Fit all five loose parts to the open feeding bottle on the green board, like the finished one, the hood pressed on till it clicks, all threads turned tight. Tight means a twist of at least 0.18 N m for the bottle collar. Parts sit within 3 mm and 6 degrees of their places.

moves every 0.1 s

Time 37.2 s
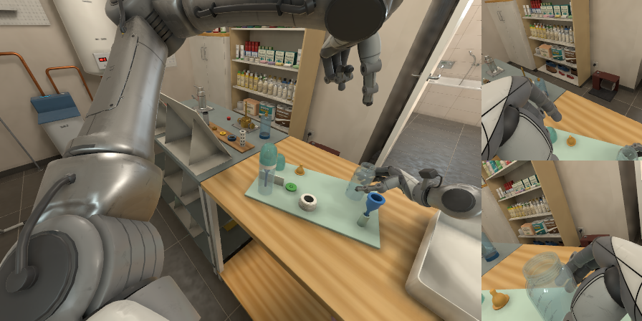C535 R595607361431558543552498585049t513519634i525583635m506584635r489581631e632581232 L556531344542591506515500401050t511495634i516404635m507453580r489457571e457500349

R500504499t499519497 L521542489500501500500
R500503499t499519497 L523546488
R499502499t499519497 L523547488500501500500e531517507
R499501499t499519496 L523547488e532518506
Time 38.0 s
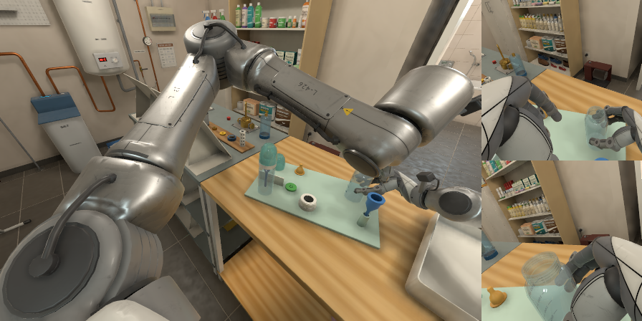C535 R595609361431558543552498585049t513519634i525583635m507584635r489581631e631582232 L576572335541591505513500401050t511495634i516404635m507453580r489457571e483515354

R499500498t499519497 L521543492500501499500e529528502
Rt499519497 L516535495
R499500499t499519497 L511525498
Rt499519497 L505513500500501499500
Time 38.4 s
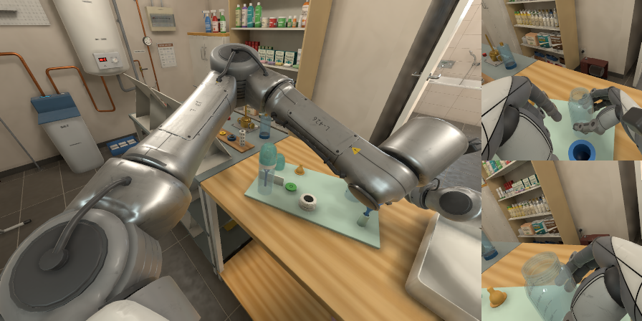C535 R595609361431558543552498585049t513519634i525583635m507584635r489581631e631582232 L583586333541591505512500401050t511495634i516404635m507453580r489457571e493525354

Rt499519497m499493499
Rt498519497
Rt498519496
Rt498519496 L500500499t500499500i500502500
Rt498519496 L503506500t501496500i500505500
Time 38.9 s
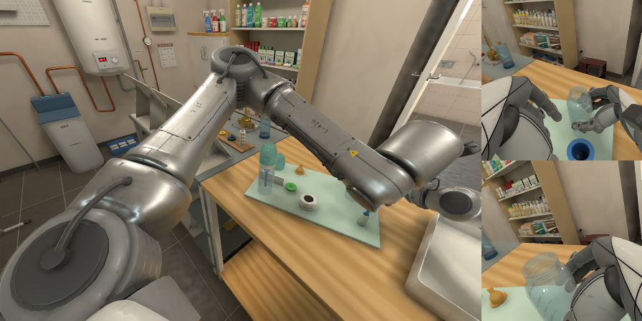C535 R595609361431558543552498585049t513519634i525583635m506584635r489581631e631582232 L583586333542591504511500401050t511495634i516404635m507453580r489457571e493526355

Rt498518496 L505513501t501492500i500508500
Rt498518496 L507516501t502490500i500510500
Rt498518496 L507516501t502490500i500511500
Rt498519496 L506515500t502490500i500511500
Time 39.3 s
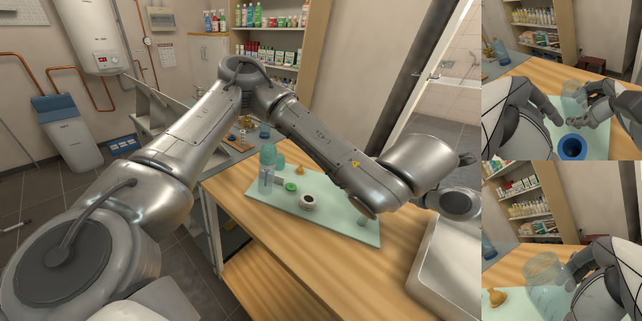C535 R595609361431558543552498585049t513519634i525583635m506584635r489581631e631582232 L586593334542591504511499401035t513485634i516415636m507453580r489457571e497531355

Rt498519497 L505512500t501492500i500511500e508507498
Rt498518497 L503506499t501493500i500505500
Rt498518497 Lt501493500i500505500
Rt498519496 Lt499501500i500504499
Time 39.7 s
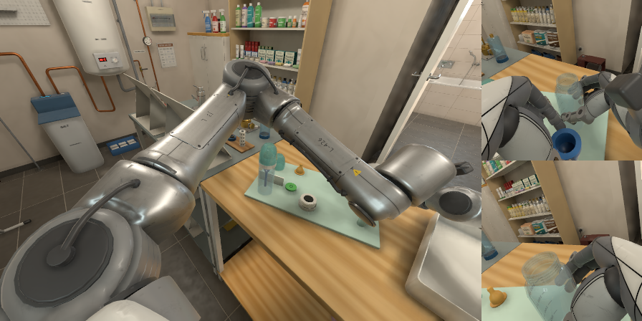C535 R595609361431558543552498585049t513519634i525583635m506584635r489581631e631582232 L588596334542591504511500401022t514476634i516423636m507453580r489457571e498532354

Rt498519496 Lt500497499i501511498m500500498r500499498
Rt498519496 Lt500490497i502516496m500500496r500500497
Rt498518497 Lt501486497
Rt498518497 L499499500t501483497i501514497m500500497r500500497
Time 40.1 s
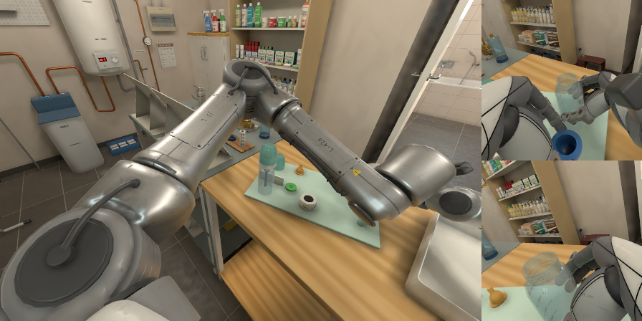C535 R595609361431558543552498585049t513519634i525583635m506584635r489581631e631582232 L588596334542591504511499401021t514478634i517428635m507453577r489457568e498532354

Rt498518497 Lt501483497m500500497r500500497
Rt497518496m500493498 Lt501484497m500500497r500500497
Rt497518496 Lt501485497i502515496m500500497r500499497
Rt497517497 L499494499500502500500t501486497m500500497r500499497
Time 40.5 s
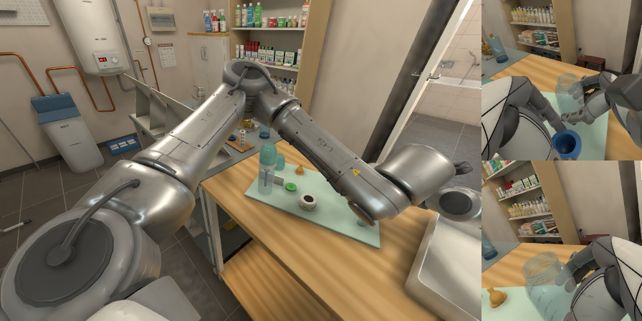C535 R595609361431558543552498585049t513519634i525583635m506584635r489581631e631582232 L588596334542591504511499401020t514476634i516427635m507453573r489456565e498532354

R499501499t497517498i499491499 L499484499500505500500t501485497m500500497r500499497
Rt497516498 L499471500500509500500t500485497m500500497r500499497
Rt497516498m500494499 L499461501500513500500t500485497m500500497
Rt497516497 L500456504500516500500t500485497m500499498r500499499e473478503
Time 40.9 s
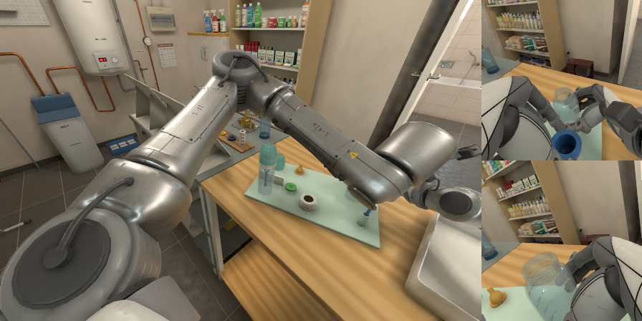C535 R595609361431558543552498585049t513518634i525583636m507584635r489581631e631582232 L588585334542591499499500400020t514476634i516427635m507453569r489455561e492527355

Rt497516497 L501453509500517500500t500485497m500499498r500498499e471478502
Rt497516497 L503454515500517500500t500485497e471483502
Rt497516497r501498500 L505457521500517499500t500485497e474489502
Rt497516497 L507462528499517499500t500485497
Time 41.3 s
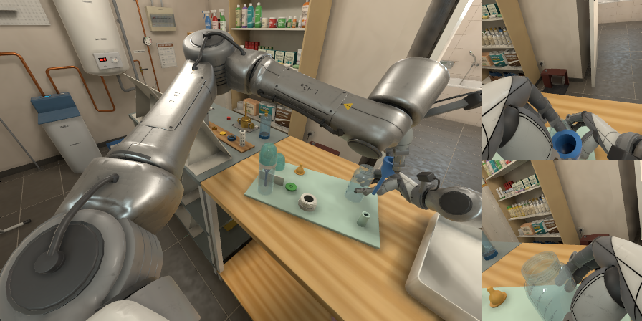C535 R595609361431558543552498585049t513518634i525583636m507584635r489581631e631582232 L590566340540591489473500404021t514476634i516427635m507452568r489453560e480518356

Rt497516498 L508469534499516499500t500485497
Rt497516498i500492499 L509479539500516499500t500485497
Rt497516498 L510491541500516499500t500485497
Rt497516497 L508502536500512499500t500485497
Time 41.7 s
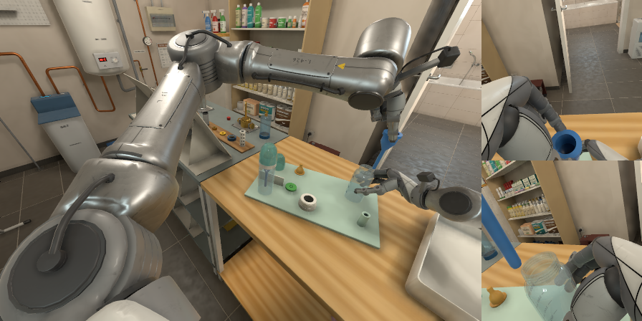C535 R595609361431558543552498585049t513518634i525583636m507584635r489581631e631582232 L594557355536591479451499413021t514476634i516427635m507452567r489453560e473520358

Rt497516497 L505511524500507499500t500485497
Rt497516497 L503511511t500485497e503507502
Rt497516498 L501506503t500485497
Rt497516498 L500501499501500500500t500485497
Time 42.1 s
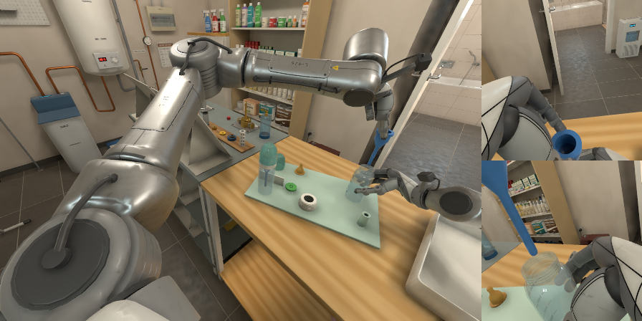C535 R595609360431558543552498585049t513518634i526583636m507584635r489581631e631582231 L595561362535591476445499416021t514476634i516427635m507452567r489453560e473522359

Rt497516497 L499500499t500485497
Rt497516497 Lt500485497
Rt497516497 L499506499500500499500t500485497
Rt497516497 L498518499t500485497
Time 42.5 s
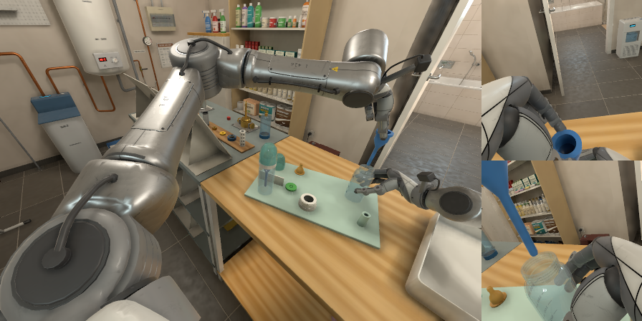C535 R595609361431558543552498585049t513518634i526583636m507584635r489581631e631582232 L595562362535591477445500417021t514476634i516427635m507452567r489453560e473523359

Rt497516497 L498530499500500499500t500485497
Rt497516497 L499539499t500485497
Rt497516498 L499540499500500499500t499485497
R499501499t497516498 L499537498t499485497e502521505
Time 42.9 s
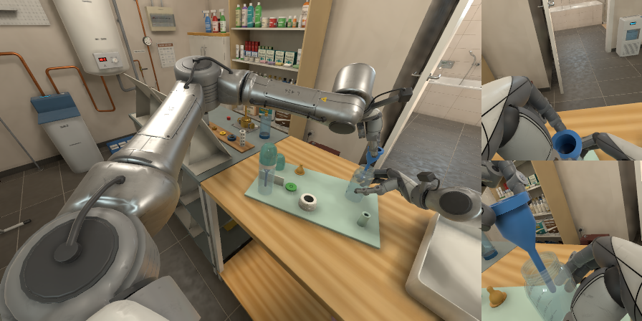C535 R595609361431558543552498585049t513518634i526583636m507584635r489581631e631582231 L595577362536590477445501417021t514476634i516427635m507452567r489453560e472532362

Rt497515498 L499530498t499485497
Rt497516497i499492499 L499521499t499485497
Rt497516497 L499516500t499485497
Rt497516497 L500514499t499485497
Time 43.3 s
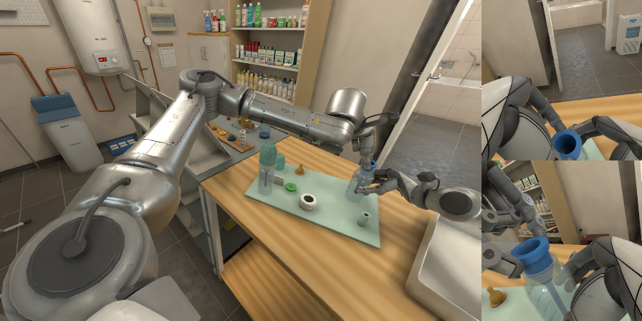C535 R595609361431558543552498585049t513518634i525583636m507584635r489581631e631582231 L595587361536590477445501417021t514476634i516427635m507452567r489453560e472538363

Rt497516497 L500511499t499485497
Rt497516497 L500505499t499485497
Rt497516498 Lt499485497
Rt497516498 L499501499t499485497
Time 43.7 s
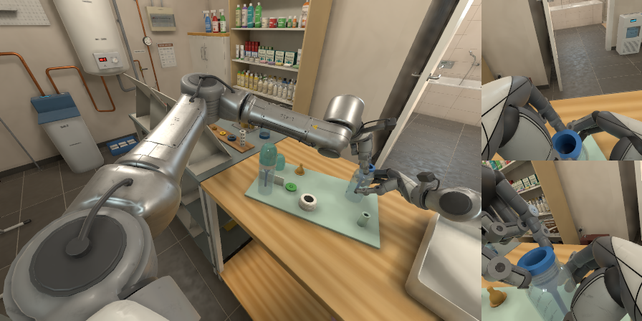C535 R595609361431558543552498585049t513518634i525583636m507584635r489581631e632582232 L595590362537590477445501417021t514476634i516427635m507452567r489453560e473540363

Rt497516498 Lt499485497
Rt498516497 Lt499493498i501508498
Rt498516497 Lt500499500i500501500
Rt498516497 L499501499500499501500t500501500i500499500
Rt498516498
Rt498516498 L500501499500499500500t500501500i500499500
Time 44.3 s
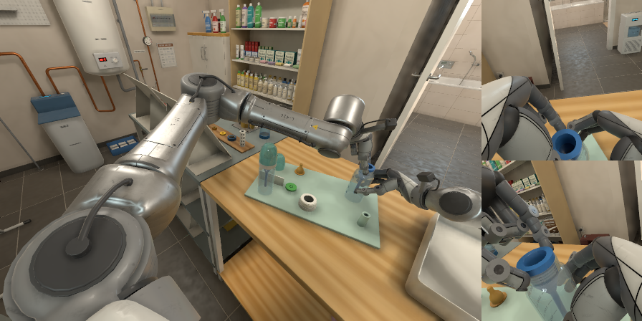C535 R595609361431558543552498585049t513518634i525583636m507584635r489581631e631582232 L595590362536590477446501416024t514478634i516425636m507452567r489453560e473540363

Rt498516498 L500500499500499500500
Rt498516497 L500493498501499502500t499505500i500496500m500500501
Rt498516497 L500480498503500504500t499508500i500489500m500501506r500502505
Rt498516497 L491478500505500507500t498510500i500486500m500502508r500501505
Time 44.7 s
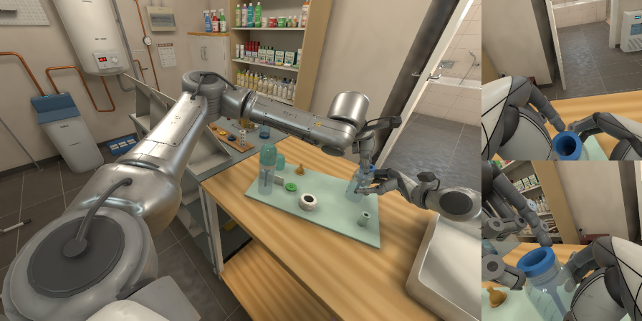C535 R595609360431558543552498585049t513518634i525583636m507584635r489580631e631582231 L595587361534592479446501416030t513482634i516420636m507452569r489454561e474537363

Rt498516498 L474489504507501510500t498510500i500487500m500502508r500501506e491480497
Rt498516498 L460504507508501512500t498510500i500490500m500500506r500501506e481485499
Rt498515498r499498500 L453513509508501513500t499508500i500493500m500499505e477491500
Rt498516497 L452518508508501513500t499504500r500502504e477494500
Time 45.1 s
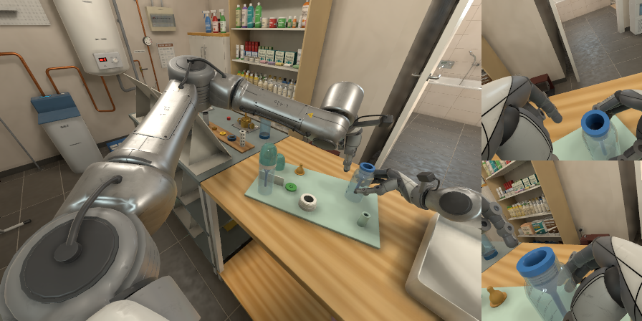C535 R595609361431558543552498585049t513518634i525583636m507584635r489581631e632582231 L580588365519598489445502416049t511494634i516405636m507453578r489455569e467530362

Rt498516497 L452520508508501513500t500501500
Rt498516497 L452521508507501513500t500499500
Rt498516497 L452521508507501514500
Rt498516498 L455523508508502514500
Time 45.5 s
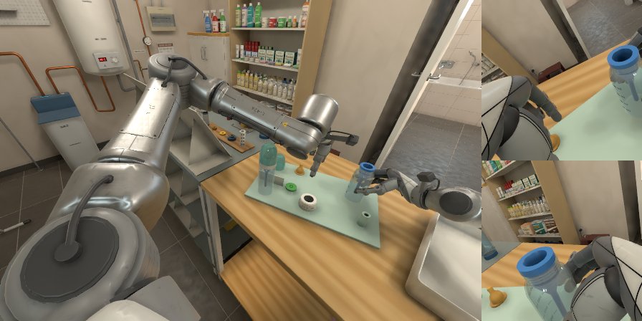C535 R595609361431558543552498585049t513518634i525583636m507584635r489580631e632582231 L559596369501600500444501417051t511495634i516404636m507453580r489457571e456530362

Rt498516498 L458526507508502513500
Rt498516498 L468527505506501511500e494507501
Rt498516497i498491498 L483526502505500509500e505508503
Rt498516497 L495520499503500506500e512508503
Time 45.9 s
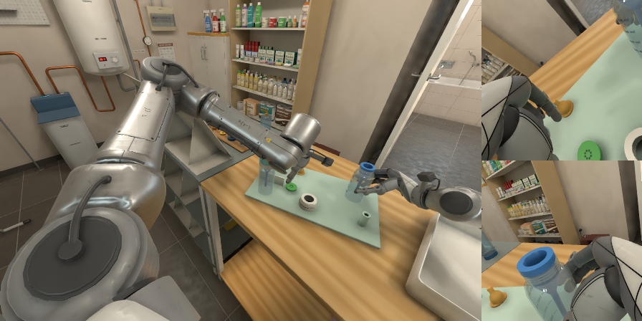C535 R596609361431558543552498585049t513518634i525583635m507584635r488580631e632582231 L545608372485598510442500418051t511495634i516404636m507453580r489457571e452533363

Rt498516497
Rt498516497i499492499r501498500 L500502499501500501500
Rt498516497 L499499499
Rt498516497
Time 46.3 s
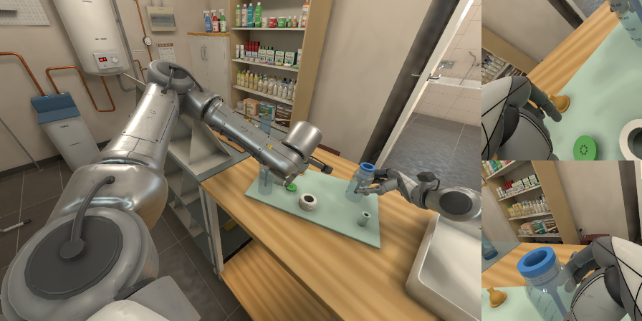C535 R595609361431558543552498585049t513518634i524583635m507584635r489580631e632582232 L544610372483598512442500418051t511495634i516404636m507453580r489457571e454534363

Rt498516498 L500503500t500498500i500502500
Rt498516498 L500511500t501494500i500506500
Rt498516498 L500516500t501491500i500509500
Rt498516497 L500518500t502490500i500510500
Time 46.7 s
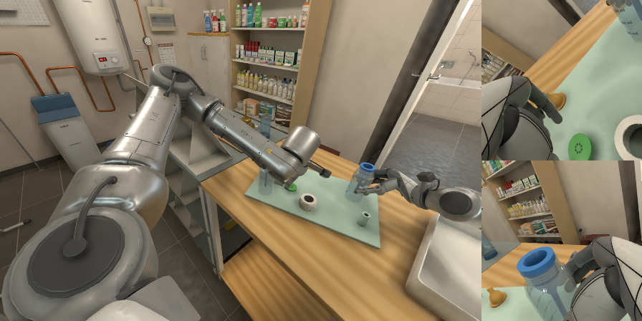C535 R595609361431558543552498585049t513518634i525583635m507584635r489580631e632582232 L544615372483598512442500418043t512490634i516409636m507453580r489457571e455536364

Rt498516497 L500517499t502490500i500511500
Rt498516497 L500515499t501491500i500511500
Rt498516498 L499511499t501492500i500511500
Rt498516498 Lt501493500i500506500
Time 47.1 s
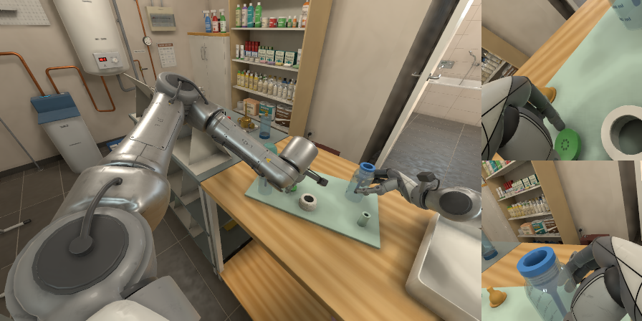C535 R595609361431558543552498585049t513518634i525583635m507584635r489580631e632582231 L544621372483598512442500418025t514479634i516422636m507453580r489457571e456541364

Rt498516498 L500501499t501493500i500505500
Rt498516497 Lt500500499i501506499
Rt498516497 Lt499497499i501510498m500500497r500499498
Rt498516497 Lt500493498i502514496r500500497
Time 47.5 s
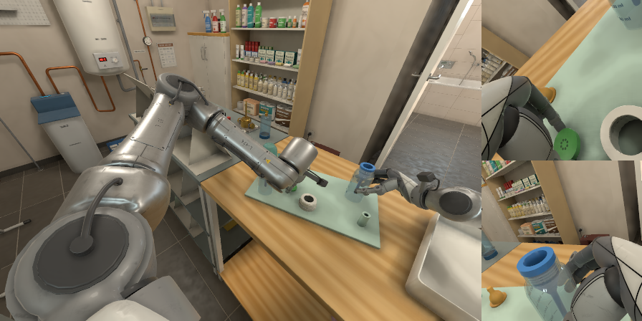C535 R595609361431558543552498585049t513518634i525583635m507584635r489580632e632582232 L545621372483598512442500418023t514478634i516425636m507453578r489456570e456541364

Rt498516498 Lt500492498i502512497m500500496
Rt498516498 Lt501488498i502513497m500500497r500500497
Rt498516497 Lt500488498m500500497r500500497
Rt498516497 L500494499t501488498i501512498m500500497r500500497
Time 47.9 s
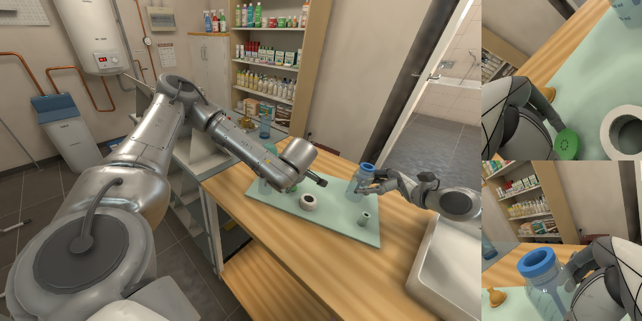C535 R595609361431558543552498585049t513518634i525583635m507584635r489580632e632582232 L544621372483598512442500418023t514478634i517426635m507453574r489456566e456541364

Rt498516497 L500483498t500488498m500500497r500499497e500488498
Rt497516498r500497499 L507471497t501490499i501510498m500500497r500499497e505481497
Rt497516498 L517463495t500494500i500507499m500500497r500499497e515479496
Rt497516497 L527461494t500495499i500505499r500499498
